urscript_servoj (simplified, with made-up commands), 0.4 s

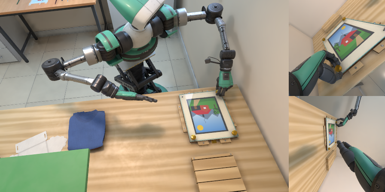R joints 109 103 -79 133 -74 41 110, 497 -293 190, 76 -12 -64, 17 99 1, 30, tips 55 104 74, 27 144 97, 5 153 102, -18 145 97, -40 123 85. L joints 116 63 -106 102 92 -46 0, 590 217 38, -1 2 -100, -78 62 2, 24, tips 16 -27 124, 24 -66 125, 6 -67 125, -10 -43 56, -22 -42 51. Torso joints 134. Base. Camera 877 -461 922, -49 28 -82, 58 82 -6
right: servoj([1.8939, 1.8027, -1.3712, 2.3190, -1.2995, 0.7173, 1.9233])
right: rq_move(175)
right: set_thumb([0.055, 0.104, 0.074])
right: set_index([0.027, 0.144, 0.097])
right: set_middle([0.005, 0.153, 0.102])
right: set_ring([-0.018, 0.145, 0.097])
right: set_little([-0.040, 0.123, 0.085])
left: servoj([2.0282, 1.0992, -1.8490, 1.7824, 1.6126, -0.8100, 0.0012])
left: rq_move(190)
left: set_thumb([0.016, -0.027, 0.124])
left: set_index([0.024, -0.066, 0.125])
left: set_middle([0.006, -0.067, 0.125])
left: set_ring([-0.010, -0.043, 0.056])
left: set_little([-0.022, -0.042, 0.051])
set_torso([0.134])
set_base([0.000, 0.000, 0.0000])

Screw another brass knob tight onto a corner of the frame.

right: servoj([1.8937, 1.8028, -1.3719, 2.3183, -1.2988, 0.7169, 1.9219])
right: set_ring([-0.017, 0.144, 0.098])
left: servoj([2.0560, 1.0129, -1.8754, 1.9414, 1.0256, -1.1270, 1.1875])
left: rq_move(183)
left: set_thumb([0.016, -0.026, 0.124])
left: set_index([0.024, -0.067, 0.125])
left: set_middle([0.006, -0.068, 0.125])
left: set_ring([-0.010, -0.041, 0.061])
left: set_little([-0.022, -0.040, 0.055])
set_base([0.000, 0.000, 0.0005])
